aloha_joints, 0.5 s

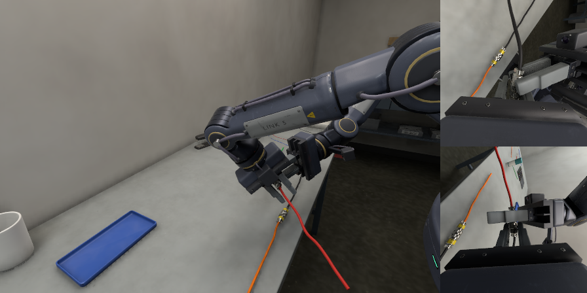R joints 7 55 43 105 -6 -15 -136, 529 146 987, 48 81 -33, 25 23 94, 17. L joints -8 51 -18 63 17 99 126, 498 155 954, -50 -41 -77, -59 -49 64, 23. Torso joints 485. Camera 380 627 1275, 49 -78 -40, -85 -53 -2
[-0.134, 0.883, -0.310, 1.096, 0.298, 1.729, 2.197, 0.21, 0.121, 0.962, 0.756, 1.831, -0.112, -0.254, -2.380, 0.15, 0.485]

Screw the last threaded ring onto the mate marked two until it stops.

[-0.118, 0.893, -0.311, 0.961, 0.300, 1.849, 2.220, 0.20, 0.125, 0.963, 0.759, 1.832, -0.113, -0.254, -2.379, 0.00, 0.485]
